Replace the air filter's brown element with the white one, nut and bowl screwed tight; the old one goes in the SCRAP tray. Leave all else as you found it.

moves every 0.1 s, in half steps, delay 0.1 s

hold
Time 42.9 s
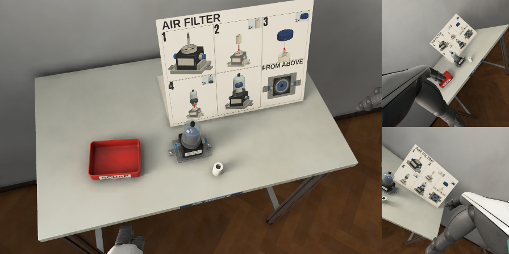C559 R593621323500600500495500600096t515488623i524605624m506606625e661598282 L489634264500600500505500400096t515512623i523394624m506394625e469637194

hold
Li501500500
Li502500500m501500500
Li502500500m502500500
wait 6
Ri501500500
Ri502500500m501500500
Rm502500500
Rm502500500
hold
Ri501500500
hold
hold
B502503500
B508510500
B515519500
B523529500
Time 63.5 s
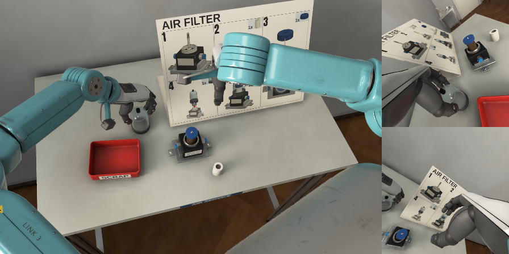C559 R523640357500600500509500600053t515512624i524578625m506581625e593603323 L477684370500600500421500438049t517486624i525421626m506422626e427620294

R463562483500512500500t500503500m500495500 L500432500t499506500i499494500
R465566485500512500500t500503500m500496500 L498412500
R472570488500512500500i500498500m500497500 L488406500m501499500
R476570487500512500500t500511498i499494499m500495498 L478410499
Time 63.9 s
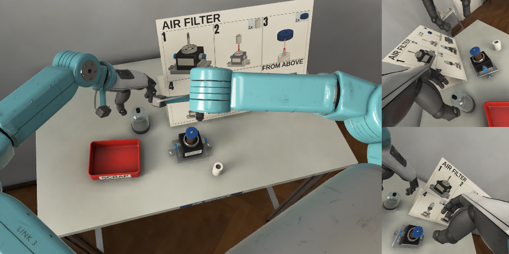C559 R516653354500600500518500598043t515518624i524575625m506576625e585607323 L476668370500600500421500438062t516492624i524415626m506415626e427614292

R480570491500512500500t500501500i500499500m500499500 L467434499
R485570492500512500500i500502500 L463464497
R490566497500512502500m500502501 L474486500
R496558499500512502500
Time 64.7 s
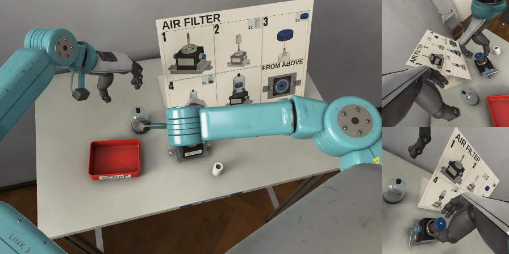C559 R513675352500600500535500594042t515519624i524576625m506575625e577621324 L470658369500600500421500438062t515492624i524415626m507415626e427612289

R500510498
hold
R500500502
hold
hold
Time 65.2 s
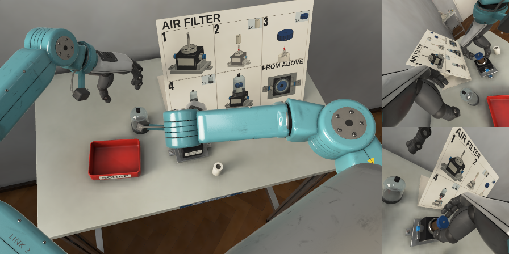C559 R513677352500600500537500593042t515519624i524576625m506575625e576622324 L470658369500600500421500438062t515492624i524415626m507415626e427612289

Rt500506500i500495500m500495500
hold
Ri500495500m500495500
Rt500505500i500495500m500495500
Rt500504500i500496500m500495500
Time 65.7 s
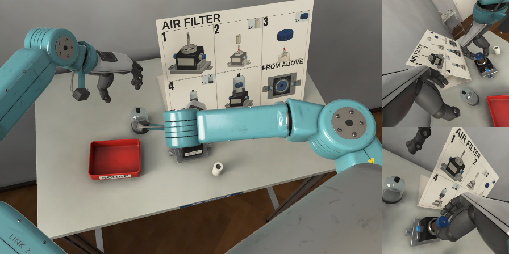C559 R513677352500600500537500593031t515524624i524570625m506570625e576622324 L470658369500600500421500438062t515492624i524415626m507415626e427612289

Rt500504500i500495500m500495500
Rt500499500i500495500m501500500
Ri500495500
Rt500506499i500499500m500496499
Rt501518495i499495498m499491497
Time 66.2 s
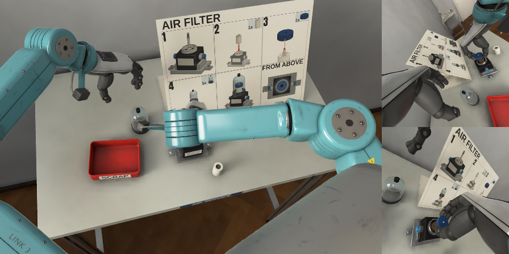C559 R513677352500600500537500593026t515525625i524565626m507567626e576622324 L470658369500600500421500438062t515492624i524415626m507415626e427612289

Rt502522494i499493497m499490496
Rt501520494i499492497
R500500500500488500500m500490496
R500500500500466500500t501520494i498492498e528508514
R500500500500438500500
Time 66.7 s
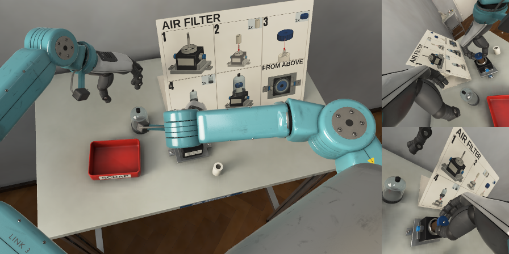C559 R513677352500600500531500595023t516528624i524564625m506567625e579623325 L470658369500600500421500438062t515492624i524415626m507415626e427612289

R500500502500412500500
R502500502500394500500t501522493i499490497m499489496
R502500502500388500500t502525492i499489497m499488496
R502500502500390500500t502527490m500487495
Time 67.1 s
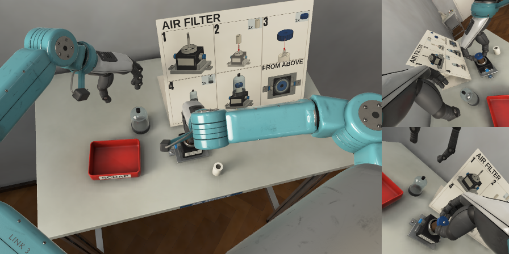C559 R513677352501600500467500594022t516528624i524564625m506566625e597625330 L470658369500600500421500438062t515492624i524415626m507415626e427612289

R500500502498394502500
R501500504498398502500t500527490
R501500504500402502500
R499500504500408502500
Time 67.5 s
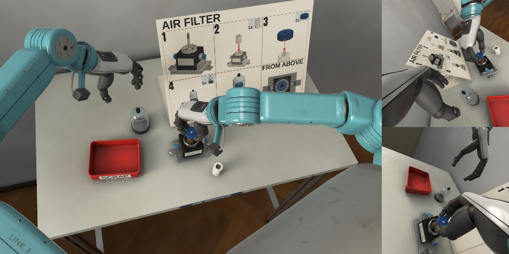C559 R513677352501600500411501546022t517528624i524564625m507565625e607632332 L470658369500600500421500438062t515492624i524415626m507415626e427612289

R499500504500440502500e492520501
R497500505500476502500
Rt498526490i498489496
hold
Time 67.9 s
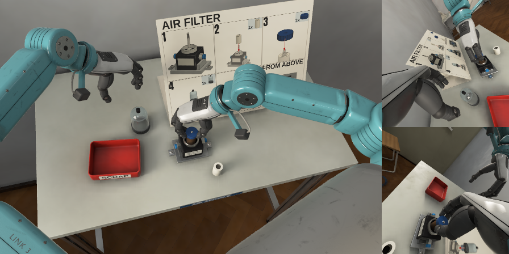C559 R513677352500600500401500512022t518528624i524564625m507565625e606634332 L470658369500600500421500438062t515492624i524415626m507415626e427612289

hold
R497502505500500500500t499515496i499494498m500494498
R493504507500502500500t500502500i500500501m500499500
R485504524500516500500t500499500i500501500m500501500
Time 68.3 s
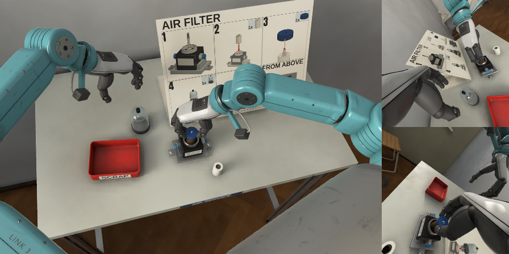C559 R513677352500600500401500512023t518526624i524563625m507565625e606634332 L470658369500600500421500438062t515492624i524415626m507415626e427612289

R474504542500532500500i500502500m500503500
R459504540500540500500t498503499i500503500m500504500
R449502521498540502500t500505499i500504500m500504500
R454500492498540502500t503502499i500508500m500507500
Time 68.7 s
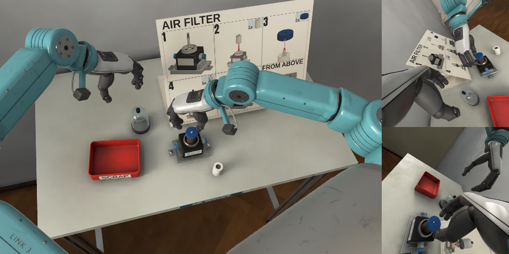C559 R508677359501600500406500533032t513519625i524566625m507568625e598632331 L470658369500600500421500438062t515492624i524415626m507415626e427612289

R472498474500542500500m500505500e477470495
R497500462500542500500e499464496
R522500467500542500500t502495500e516472500
R542502486500542500500t500494500e531482502
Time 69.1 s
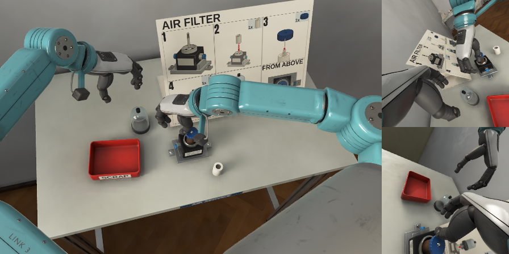C559 R504677354500600500419500558034t518524624i524573625m507573625e597626331 L470658369500600500421500438062t515492624i524415626m507415626e427612289

R551502507500542500500t498495500e531486502
R544500528500540500500t496496501e520488499
R533500546500538498500t493498501
R507500551500530498500t493503500
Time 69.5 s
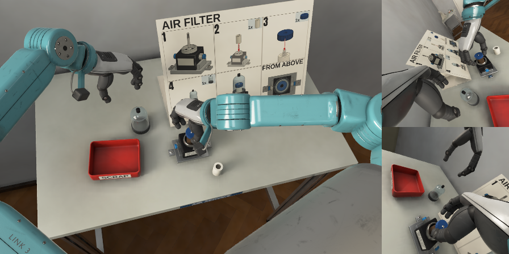C559 R513677356499600500439500579045t519513625i524573625m507573625e601624331 L470658369500600500421500438062t515492624i524415626m507415626e427612289

R480500543500518500500t495508499
R460500520500508500500t498510499
R453500495t502509500
R462500471t505506500e467518497
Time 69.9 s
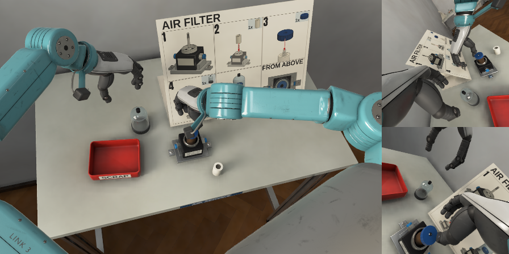C559 R509677363500600500449500586038t508520623i524573625m507573625e593625330 L470658369500600500421500438062t515492624i524415626m507415626e427612289

R477502455t507501501
R505502453t507496501
R527504464t505491502
R543504488t501489502
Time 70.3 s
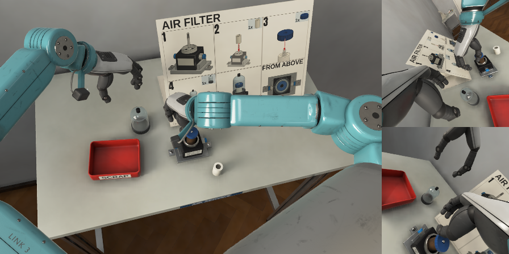C559 R506677355500600500449500586028t519530623i524573625m507573625e594626330 L470658369500600500421500438062t515492624i524415626m507415626e426612289

R546504510t497489502
R533502534t492491501
R515502546
R488500544t492505499
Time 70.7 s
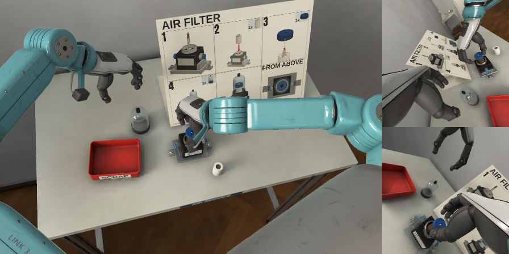C559 R514677358500600500449500586048t519510625i524573625m507573625e600627331 L470658369500600500421500438062t515492624i524415626m507415626e427612289

R466500529500500500500t496509499
R454498506t499510499
R455500482t504509499
R468500462t508506500
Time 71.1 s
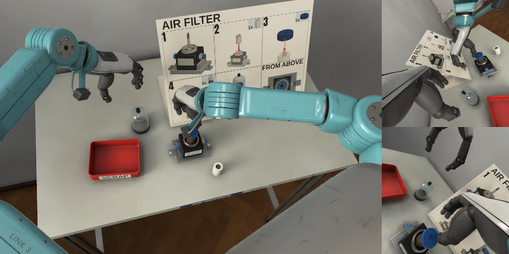C559 R508677363500600500449500586037t507521623i524573625m507573625e593628330 L470658369500600500421500438062t515492624i524415626m507415626e427612289

R489502449t509500501e496490499 L500500498
R516502455t507493502
R539504474t503490502
R545504502t499489502
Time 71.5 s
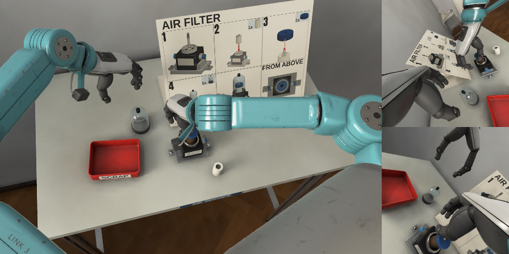C559 R507676354500600500449500586031t520527623i524573625m507573625e595626330 L470658369500600500421500438062t515492624i524415626m507415626e426612289

R540502523t496491501
R522502541t492496500
R501502548t492503500
R475500538t494509499
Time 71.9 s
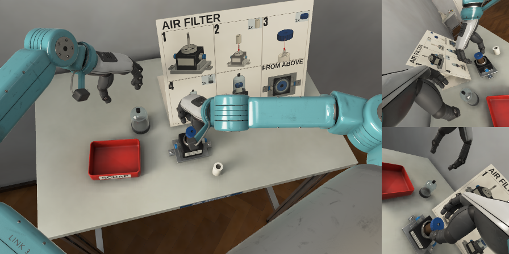C559 R514677359500600500449500586048t516510625i524573625m507573625e599628331 L470658369500600500421500438062t515492624i524415626m507415626e427612289

R458500518t498511499
R454498492500504500500t502510499e454494492
R464500471500512500500t506507500e460488492
R486502458500524500500t508501501
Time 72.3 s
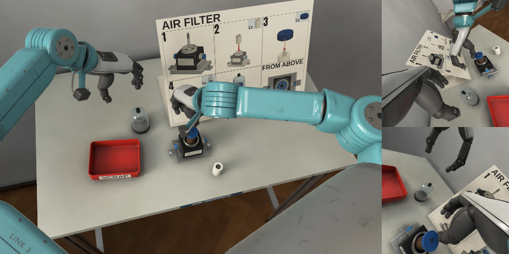C559 R507676362500600500451500587033t508525623i524573625m507573625e591627330 L470658369500600500421500438062t515492624i524415626m507415626e427612289

R512504454500534500500t508495502
R538504468500540500500t505490502
R553502490500540500500t499488502
R555502516500540500500t496490501
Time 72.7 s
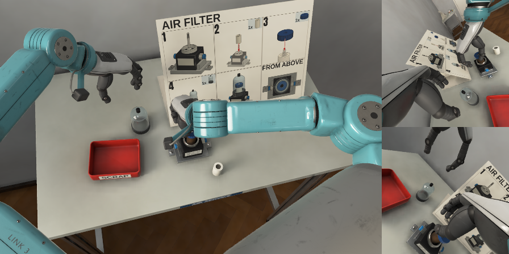C559 R510676355499600500473500596034t523524624i524573625m507573625e592625330 L470658369500600500421500438062t515492624i524415626m507415626e426612289

R546502538500542498500t492495501
R523502549500542498500t491503500
R497502547500540498500t494510499
R471500526500540500500t500511499e431498482
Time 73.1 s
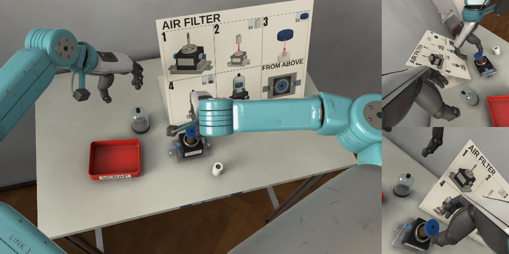C559 R518676362500600500502500600046t511513625i524573625m507573625e589626329 L470658369500600500421500438062t515492624i524415626m507415626e427612289

R458500502500540500500t503507499e417498473
R464500475500540500500t504503500e426502474
R479502452500538500500t504499501e447504479
R500502443500524500500t502496501e483498492
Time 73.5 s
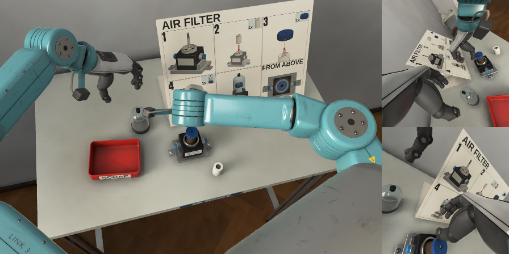C559 R511676361500600500531500595032t516526623i524573625m507573625e575626324 L470658369500600500421500438062t515492624i524415626m507415626e426613289

R514498445t499495501
R515498465500502498500
R506498487t498498500
Rt499499500
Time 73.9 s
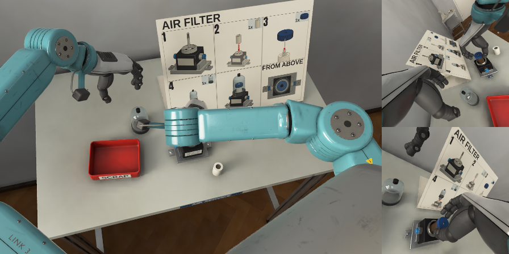C559 R513676353500600501538500593037t516521625i524573625m507573625e577625325 L470658369500600500421500438062t515492624i524415626m507415626e427612289

hold
hold
Rt500506500i499496500m499496500
hold
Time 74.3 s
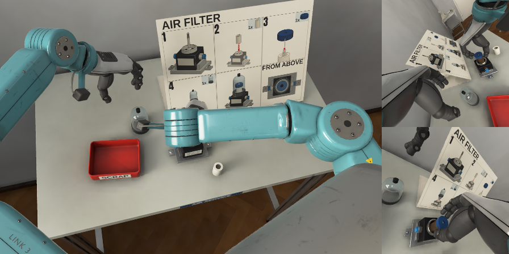C559 R513676352500600500538500593036t515521625i524572625m507572625e577625325 L470658369500600500421500438062t515492624i524415626m507415626e427612289

Rt500506499i500496500m500496500
Rt500505499i500496500m500496500
Rt500499500i500496500m500496500
Rt500499500i500496500m500496500
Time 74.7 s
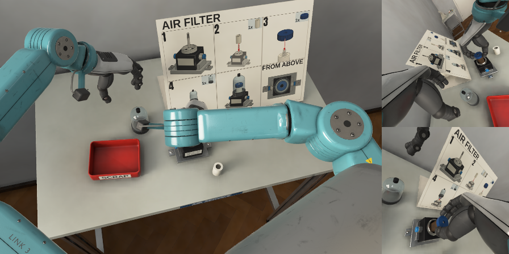C559 R513676352500600500537500593027t515526624i524567625m506568625e577625325 L470658369500600500421500438062t515492624i524415626m507415626e427612289

Ri500496500m500501500
Ri500496500
Ri500501500m500499500
Rt500508499i499498499m500495499
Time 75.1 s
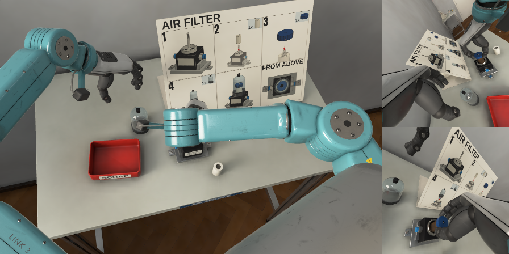C559 R513676352500600500538500593027t515524624i524564625m506568625e577625325 L470658369500600500421500438062t515492624i524415626m507415626e427612289

Rt501513497i499495498m500493498
Rt501511498
R500498500500494500500t501512497i499494499m500494498
R500492500500482500500t501513497m500493498
